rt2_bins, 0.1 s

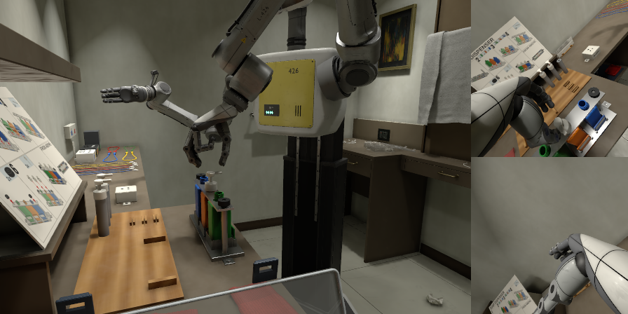R 410 -561 375, 76 65 -3, 65 -76 -9, 104, tips 9 -10 133, 25 112 135, 7 113 135, -11 113 131. L 502 23 200, -1 0 -100, -69 72 1, 43, tips 14 -21 134, 25 -80 135, 7 -80 135, -11 -43 71. Base. Camera 1032 573 361, -74 -65 -20, -66 75 -1

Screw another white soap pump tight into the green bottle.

0 128 128 128 128 128 128 0 128 128 128 128 128 128 128 128 128 128 128 128 128 128 128 128 128 169 150 128 128 128 128 128 128 128 128 128 128 128 128 128 128 128
